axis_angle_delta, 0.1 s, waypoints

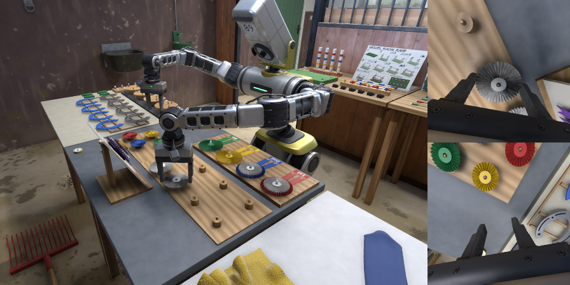R 401 -381 120, 0 0 -100, 64 -77 0, 48. L 556 72 38, 0 0 -100, 76 -65 0, 83. Base. Camera 893 721 537, -54 -71 -45, -80 60 0

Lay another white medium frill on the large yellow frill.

right position: 0.0 0.0 0.0; rotation: 0.22 -0.65 0.73 0.6
left position: 0.0 0.0 0.6; gripper: 8.1
base: 0.0 0.0 0.0
